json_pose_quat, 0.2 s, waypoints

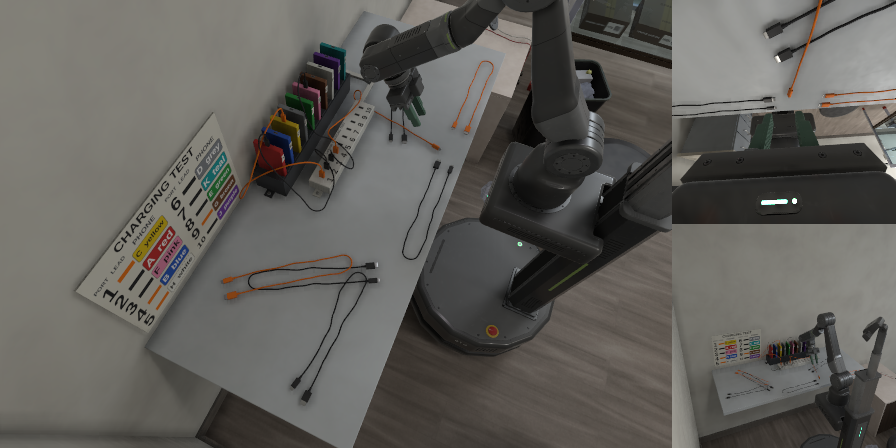R 427 -6 119, -55 -3 -84, 4 -100 0, 32. Base. Camera 289 785 991, 20 -41 -89, -90 -44 0
{"arm": {"position": [0.427, -0.006, 0.119], "rotation": [0.007, 0.958, 0.020, -0.285], "gripper": 0.032}, "base": [0.000, 0.000, 0.000]}

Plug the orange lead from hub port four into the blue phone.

{"arm": {"position": [0.414, -0.024, 0.096], "rotation": [-0.023, 0.903, -0.054, -0.426]}}
